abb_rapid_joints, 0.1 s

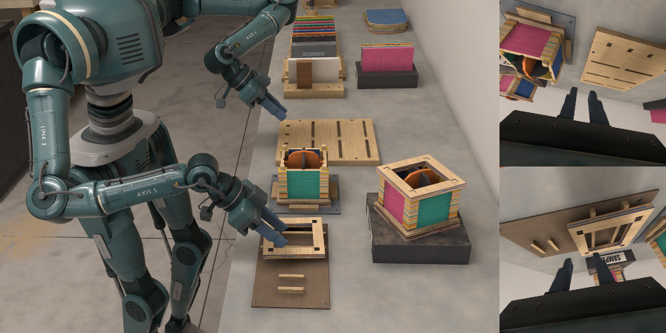R joints 24 39 -29 99 41 -58 7, 564 -226 57, 63 27 -73, -39 92 0, 39. L joints 82 32 -104 132 35 -105 120, 416 133 143, 66 24 -71, -34 94 0, 22. Torso joints 487. Base. Camera 945 -1049 758, -41 76 -51, 90 44 -6
T_ROB_R: MoveAbsJ [23.9,38.7,-29.1,99.4,40.6,-57.9,6.9], vmax, fine, tool0;
T_ROB_R: g_MoveTo 38.6;
T_ROB_L: MoveAbsJ [82.2,31.9,-103.6,131.6,35.0,-104.9,119.8], vmax, fine, tool0;
T_ROB_L: g_MoveTo 21.8;
Set_torso [486.9];
Set_base [0.0,0.0,0.0];

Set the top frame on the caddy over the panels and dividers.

T_ROB_L: MoveAbsJ [82.1,35.3,-104.3,133.5,33.8,-104.0,119.0], vmax, fine, tool0;
Set_base [0.0,-0.2,0.0];
